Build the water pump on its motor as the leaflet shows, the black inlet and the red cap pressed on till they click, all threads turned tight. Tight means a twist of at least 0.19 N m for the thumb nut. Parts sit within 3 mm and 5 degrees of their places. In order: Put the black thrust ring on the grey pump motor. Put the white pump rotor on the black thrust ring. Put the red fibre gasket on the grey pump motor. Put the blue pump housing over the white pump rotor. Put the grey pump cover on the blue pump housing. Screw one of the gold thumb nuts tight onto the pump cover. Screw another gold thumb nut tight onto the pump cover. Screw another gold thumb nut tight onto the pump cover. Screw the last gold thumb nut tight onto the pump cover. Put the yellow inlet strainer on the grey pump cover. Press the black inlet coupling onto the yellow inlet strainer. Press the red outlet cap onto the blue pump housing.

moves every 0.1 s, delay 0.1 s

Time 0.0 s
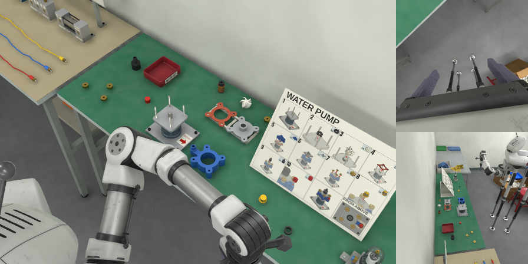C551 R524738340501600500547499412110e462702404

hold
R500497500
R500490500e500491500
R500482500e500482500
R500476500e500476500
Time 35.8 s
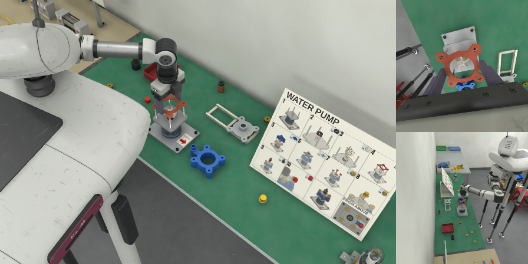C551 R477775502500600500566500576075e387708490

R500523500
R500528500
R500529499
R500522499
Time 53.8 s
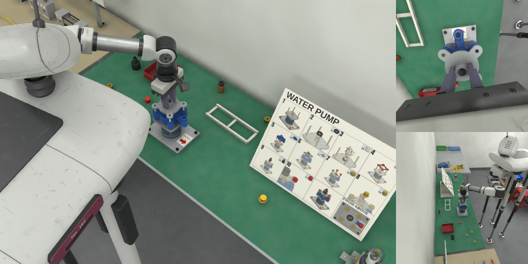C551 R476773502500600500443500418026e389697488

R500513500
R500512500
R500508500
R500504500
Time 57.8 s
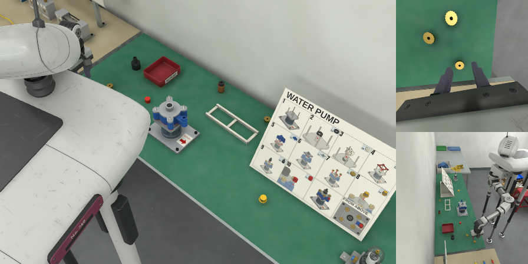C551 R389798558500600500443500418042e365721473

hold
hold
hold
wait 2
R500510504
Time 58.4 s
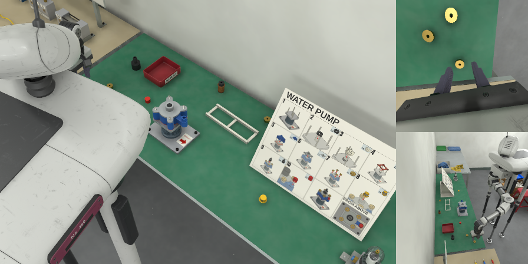C551 R389798558500600500443500418042e365721473

R500520507
R501526506
R500524504
R500516502
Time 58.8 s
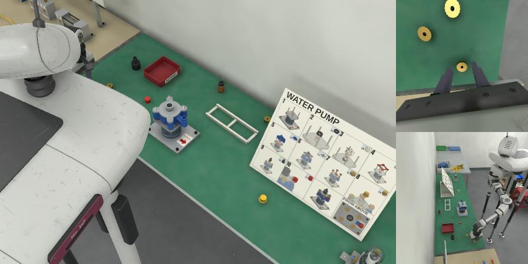C551 R389807561500600500443500418042e367726475

R500508501
hold
hold
R500500500500500500475
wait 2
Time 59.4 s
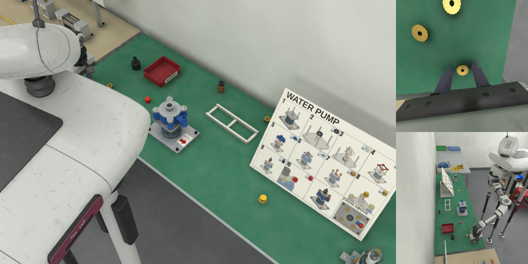C551 R389809561500600500443500418042e368727476

hold
hold
hold
hold
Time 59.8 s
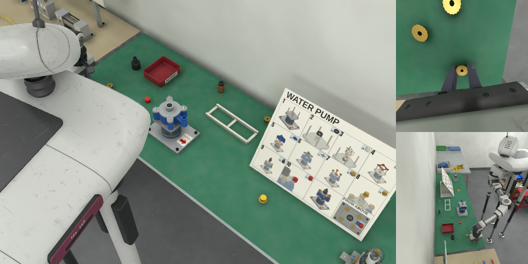C551 R389809561500600500443500418023e368727476

R500499500500500500494
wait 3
R500493499
R503486498
R512482492
R524483485
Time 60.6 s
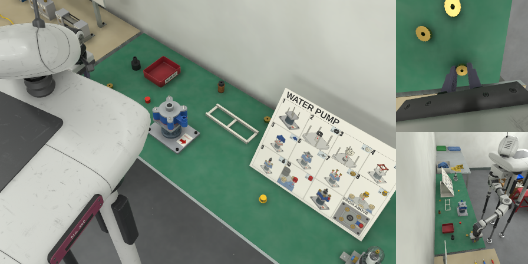C551 R391804560500600500443500418023e367724475

R537481476
R548477470
R554474467e497482495
R556473466
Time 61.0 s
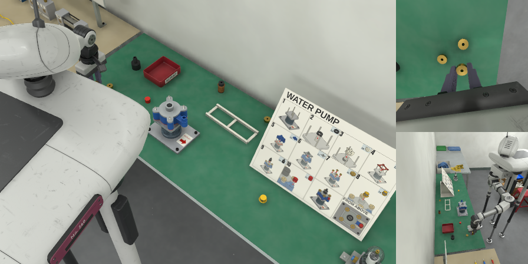C551 R408796549500600501443500418023e365717472

R556472467499499500500
R556471468499498500500
R556468471500497500500
R556467472500497499500
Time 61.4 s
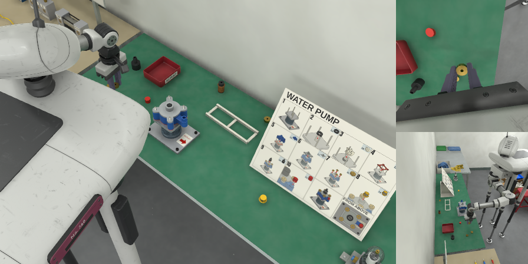C551 R430784536499600500445500416023e367709473

R557467473500497499500
R557469473500497500500
R559473472500497500500
R560479469e529486521
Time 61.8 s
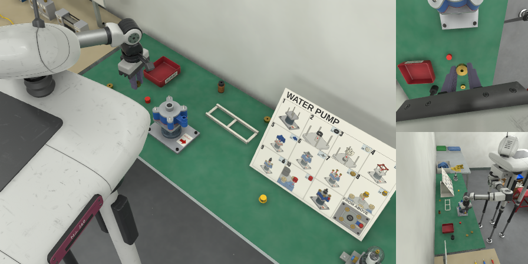C551 R453772525500600501449500414023e376700479

R560486467499498500500e532491523
R559492465500497500500e536493524
R557498465
R552503467
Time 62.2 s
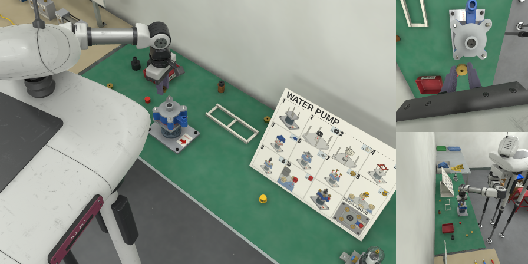C551 R477768511499600500451500413023e390696489

R539507475
R526509483500499499500
R512507492
hold
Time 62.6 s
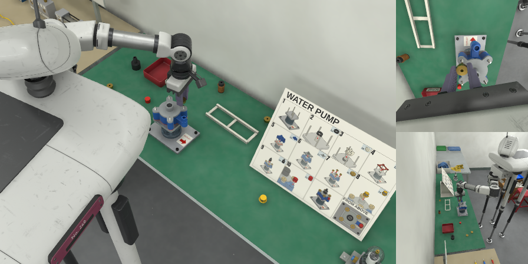C551 R488771503500600500452500412023e400696494

hold
hold
R500503500
R500506500
R500508500
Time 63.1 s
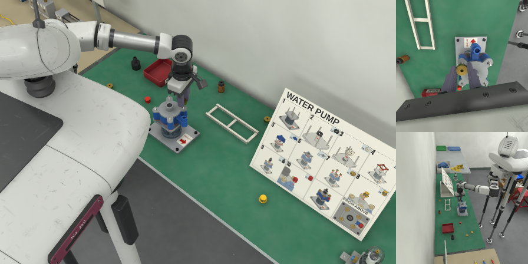C551 R488772503500600500452500412023e399697494

R500507500
R500507500
R500507500
R500507500
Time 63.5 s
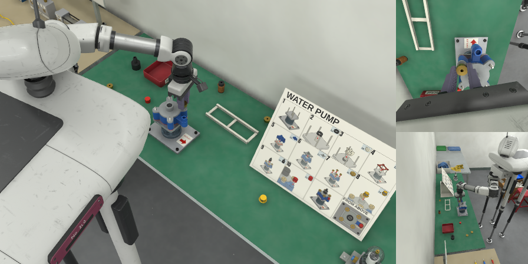C551 R488775503500600500452500412023e400698495

R500505500
hold
hold
R500502500499522500500
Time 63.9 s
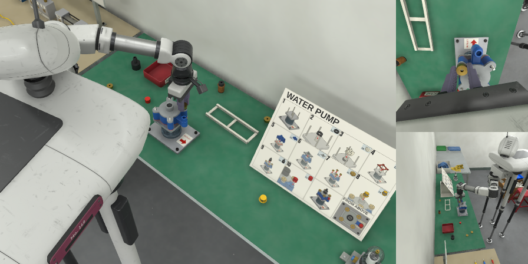C551 R488776503500600500452500412023e400699495

R500502500499544500500
R500502500499557500500
R500502500499558500500
R500502500499559500500e498515503
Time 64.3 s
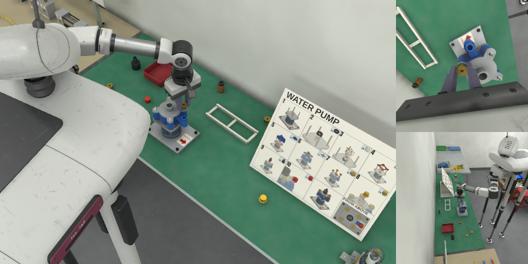C551 R488776503500600500408500461023e399702496

R500502500499559500500
R500502500499558500500
R500502501499558500500
R500502501499558500500
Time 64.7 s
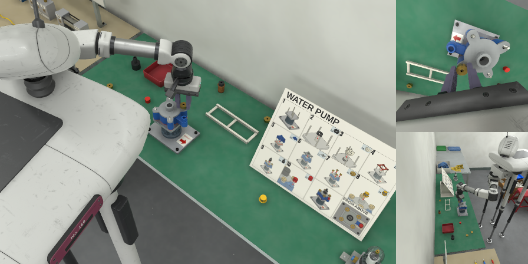C551 R488776503500600500407500538023e398706496

R500502501499559500500
R500502501500559500500
R500502501500559500500e498511501
R500502501499558500500
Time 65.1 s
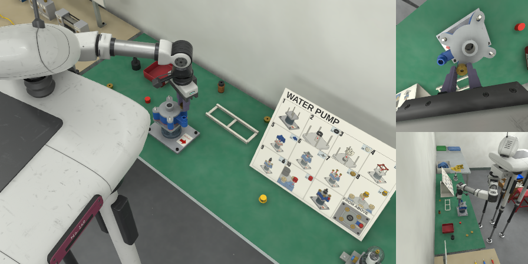C551 R488776503500600500463500593023e398710497

R501502501499558500500
R501502501499558500500
R501502501499559500500
R501502501499559500500
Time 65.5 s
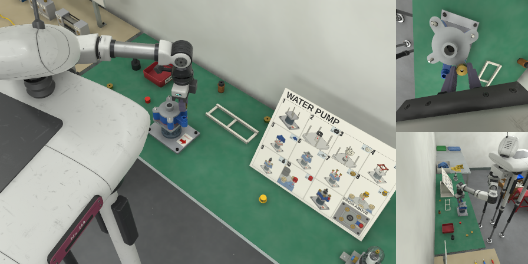C551 R488776503500600500539500592023e398712497

R501502501499558500500
R501502501499558500500
R501502501499558500500
R501502501499559500500e499509501
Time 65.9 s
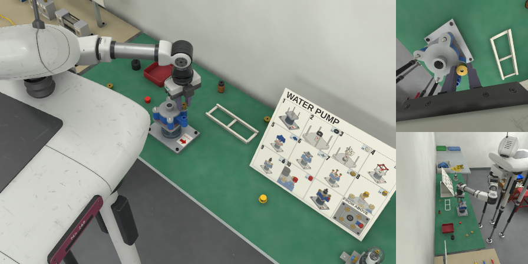C551 R488776503500600500593500537023e398714497

R501502501499559500500
R501502501499558500500
R501502500499558500500
R501502500499558500500
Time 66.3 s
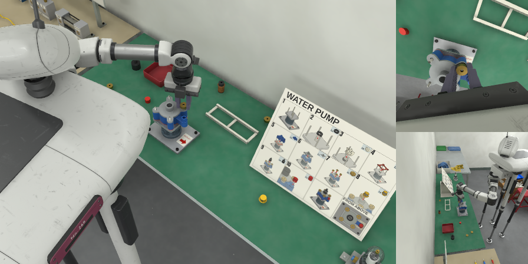C551 R488776503500600500591500459023e398717498

R501501500499559500500
R501501500499559500500
R501502500499555499510
R501501500499536499509e499506500
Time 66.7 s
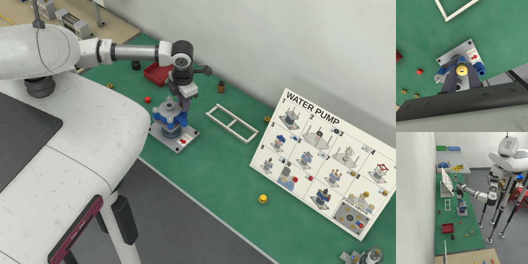C551 R488776503499600500544500410023e398718498

R501501500500516500500
hold
hold
hold
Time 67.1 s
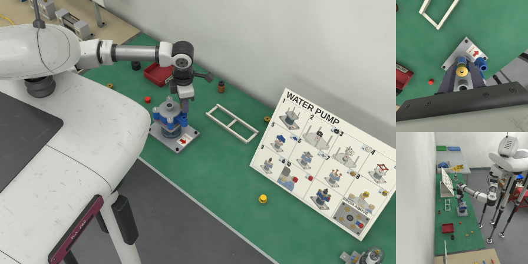C551 R489777503500600500523500403032e398719498

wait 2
R500500500500477500500
R500500500500454500500
R500500500500440500500
R500501500501439500500e500499500
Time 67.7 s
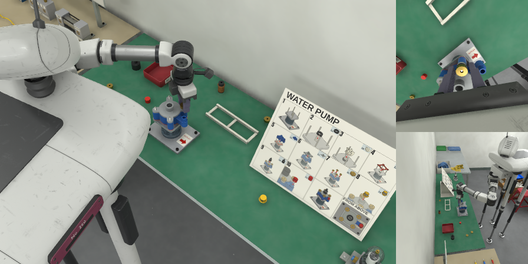C551 R489777503500600500558500419032e398718498

R500501500501439500500
R500500500501439500500
R499500500501439500500
R500500500501439500500
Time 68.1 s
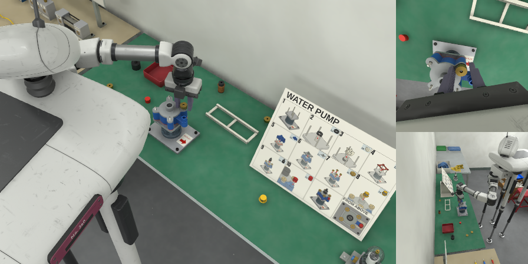C551 R489777503500600500599500489032e398716498

R500500500500440500500
R500499500500440500500
R500500500501439500500
R500500500501439500500
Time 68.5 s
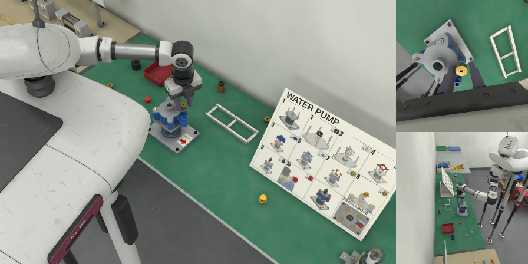C551 R488777503500600500575500566032e398714497

R500500500501439500500
R500500501501439500500
R500500500501439500500e499495499
R500500500501440499500
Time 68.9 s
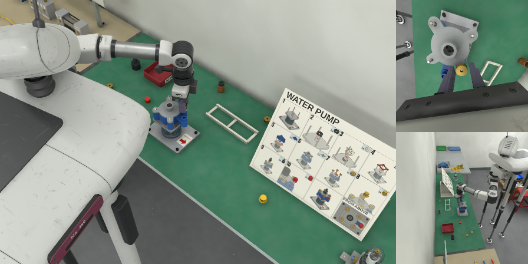C551 R488777503500600500512500599032e398711497

R500500500500440499500
R500500500500439500500
R500500500500439500500
R500500500501439500500
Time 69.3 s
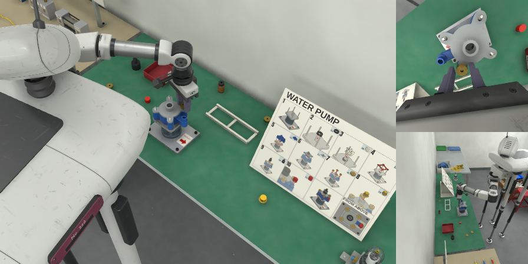C551 R488777503500600500427500568032e398708497

R499500500501439500500e501493499
R500500500500439501500
R500500500500440500500
R500500500501444500486
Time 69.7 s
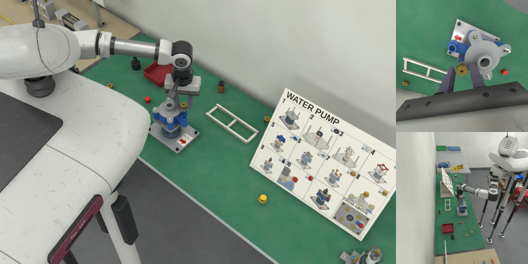C551 R488777503500600500400500491032e399705496

R499500500501463500500
R500500500500483500500
hold
hold
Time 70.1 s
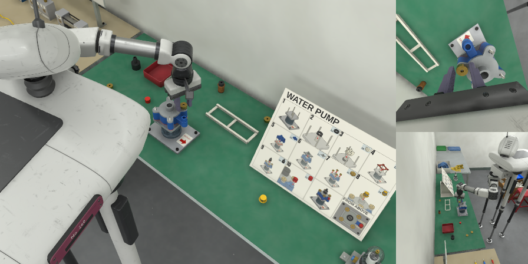C551 R488777503500600500413500450032e399703496

hold
hold
R501500500500501500493
R501500500500501500504
hold
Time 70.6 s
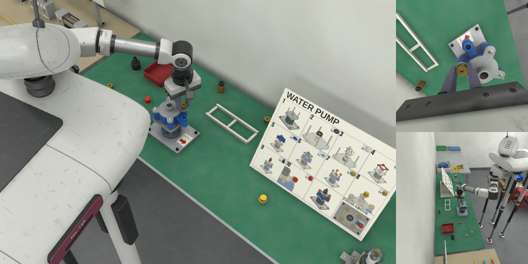C551 R488777503500600500413500450023e399703496

hold
R501500500500523500500
R501500500500546500500
R501500500499560500500
R501500500499561500500
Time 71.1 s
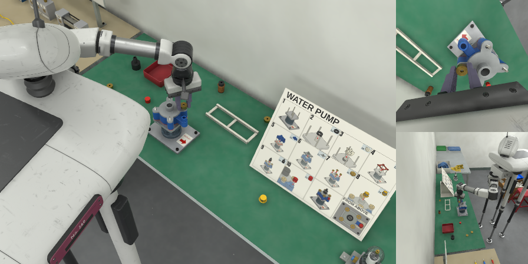C551 R488777503500600500401500487023e399705496

R500500500499561500500e498513502
R500500500499561500500
R500499500499561500500
R501499500499561500500
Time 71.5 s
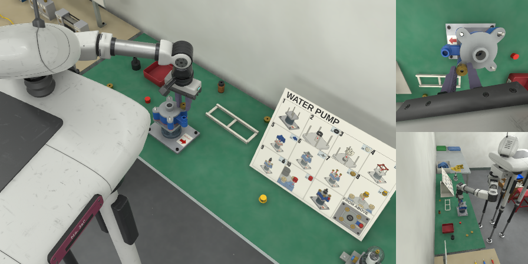C551 R488777503500600500417500556023e398708497

R501499500499561499500
R500499500499561499500
R500499500499561499500
R500499500499561500500e499510501
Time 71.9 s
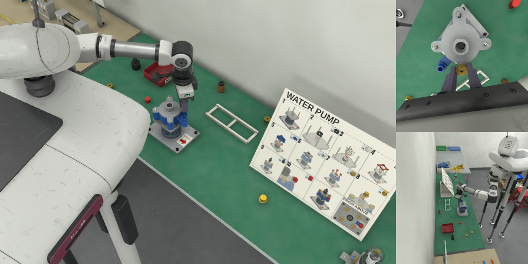C551 R488777503500600500497500600023e398711497

R500499500499561500500
R500499501499561500500
R500499501499561500500
R500499501499561500500
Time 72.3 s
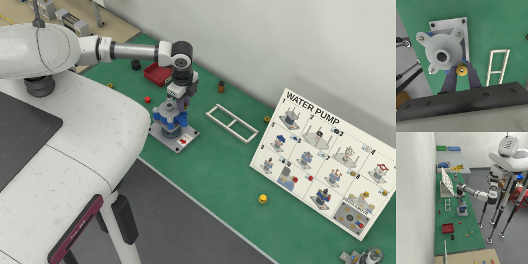C551 R488777503500600500572500569023e398715497

R500499501499560500500
R501499501500560500500
R501499501500561500500e501507501
R501499501500561500500
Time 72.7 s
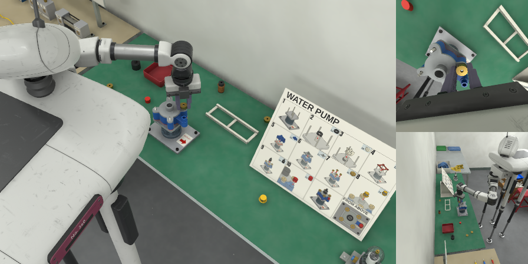C551 R488777503500600500600500494023e397717497

R501499501500561500500
R501499501500561500500
R501499501499561500500
R501499501499557500510
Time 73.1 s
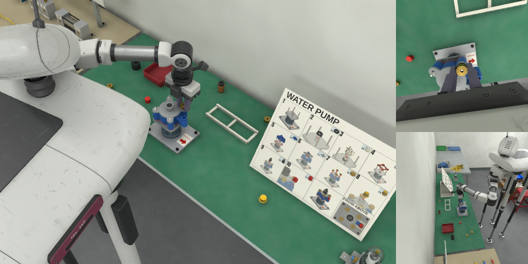C551 R488777503500600500562500422023e398718498

R501499501500538500509
hold
hold
hold
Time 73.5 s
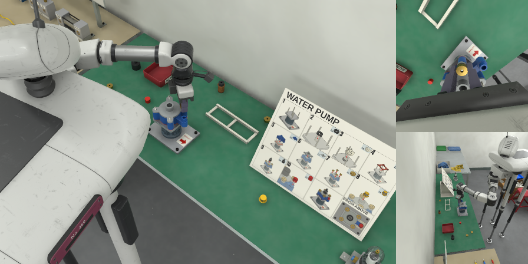C551 R488777503500600500523500403030e398719498

hold
hold
hold
R500500500500477500500
R500500500500454500500e499502500
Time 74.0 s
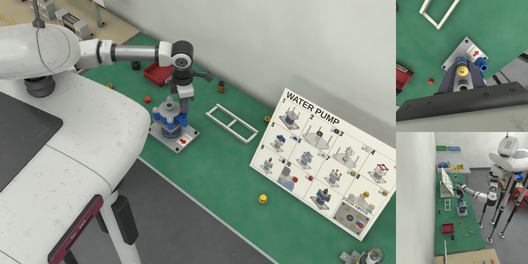C551 R488777503500600500524500403032e398719498

R500500500500440500500
R500500500501440500500
R500500500501439500500
R500500499501439500500
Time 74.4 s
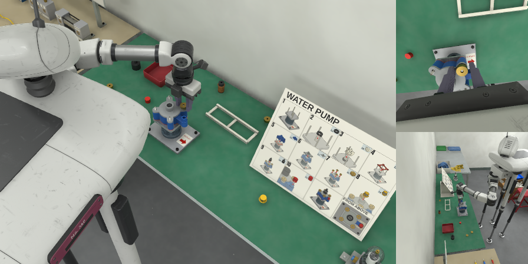C551 R489777503500600500591500459032e398718498

R500500500500439500500
R500500500500440500500
R500500500501439500500
R500500500501439500500
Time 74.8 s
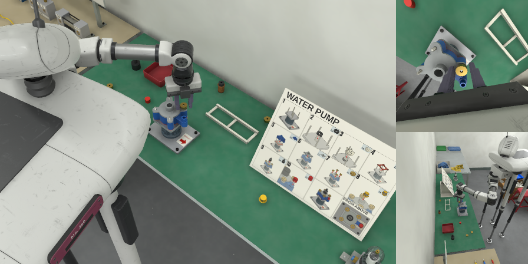C551 R488777503500600500592500540032e398715498

R500500500501439500500
R500500500500439500500
R500500500500439500500
R500500500501440500500e498495499
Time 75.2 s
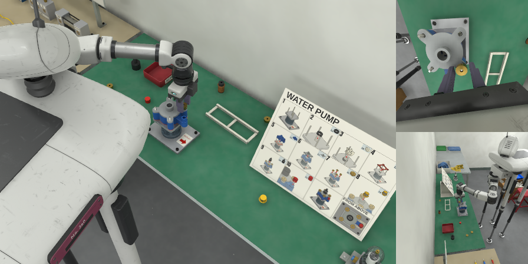C551 R489777503500600500532500595032e398712497

R500500500501440500500
R500500500501439500500
R500500500501439500500
R500500500501439500500
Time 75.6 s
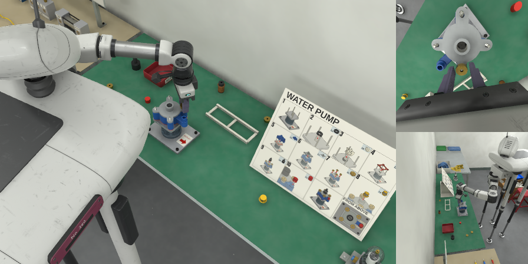C551 R488777503500600500451500587032e398710497

R500500500500439500500
R500500500500439500500e500494499
R500500500501439500500
R500500500501440500500
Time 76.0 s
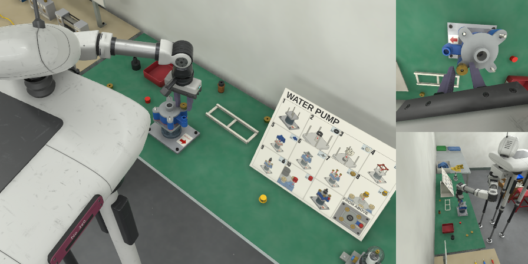C551 R488777503500600500403500522032e399707496

R500499500501440500500
R500499500500444500485
R499500500500462500500
hold
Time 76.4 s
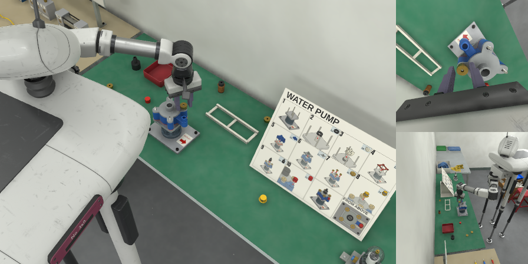C551 R488777503500600500410500456032e399703496

R500500500500497500500
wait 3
R501500500500500500494
hold
hold
R501500500500523500500
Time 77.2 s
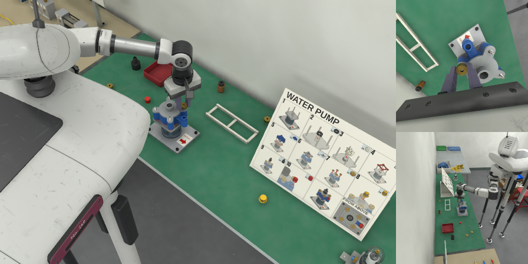C551 R488777503500600500413500450023e399703496

R501500500500546500500e498510502
R501500500500560500500
R501500500499562500500
R501500500499562500500
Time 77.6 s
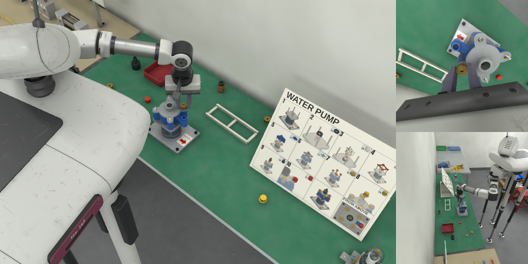C551 R488777503500600500402500518023e399706496

R500500500499561500500
R500500500499561500500e500512502
R500500500499561500500
R500500500499561500500
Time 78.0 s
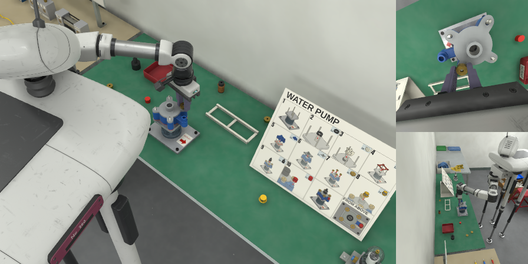C551 R488777503500600500447500585023e398710497

R500500500499561500500
R500500500499561500500
R500500500499561499500
R500500500499561499500
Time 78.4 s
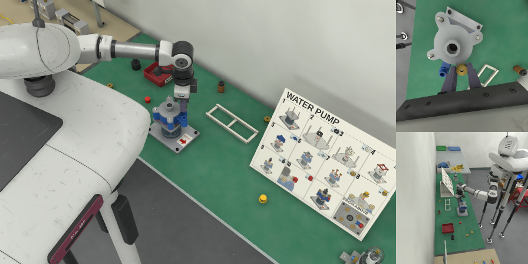C551 R488777503500600500528500596023e398712497

R500500501499561500500e500511501
R500500501499561500500
R500500501499560500500
R500500501499560500500
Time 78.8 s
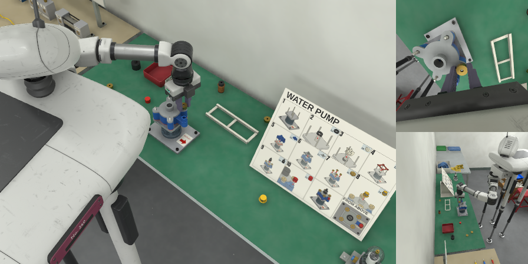C551 R488777503501600500590500544023e397716497

R500500501500561500500
R501500501500561500500
R501500501500561500500
R501500501500561500500e502506501
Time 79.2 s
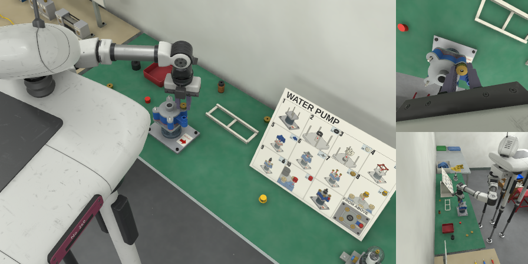C551 R488777503500600500593500463023e397717497

R501499501500561500500
R501499501499561500500
R501499501499557500510
R501499501500538500509
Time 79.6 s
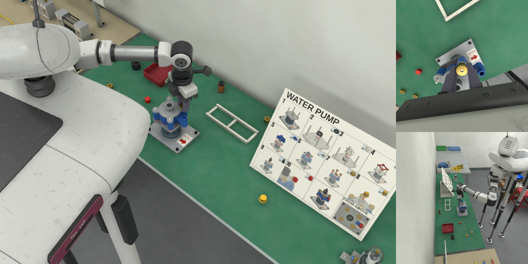C551 R488777503500600500536500407023e398719498

hold
hold
hold
hold
